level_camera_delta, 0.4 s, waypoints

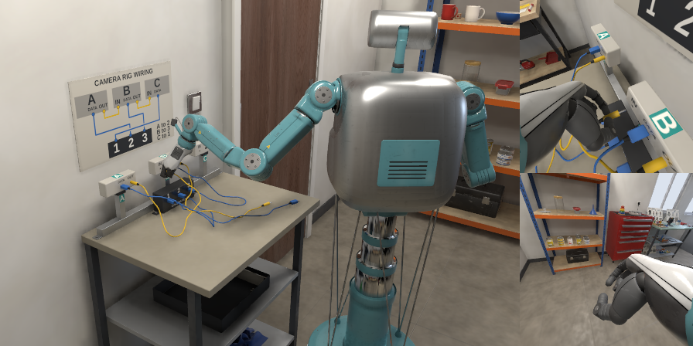R 791 647 1967, -18 82 54, 95 0 32, 10, tips 18 30 107, 17 65 108, 7 44 74. L -310 715 1642, -18 85 50, 46 -38 80, 0, tips 18 -36 106, 21 -55 109, 7 -45 62. Base. Camera 860, 1 39 92, 100 -2 0

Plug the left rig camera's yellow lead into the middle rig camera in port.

R500500500500500500499t500500500i500500500m500500500 L496500502500500500501t501492496i500508495m500501501 B500500500
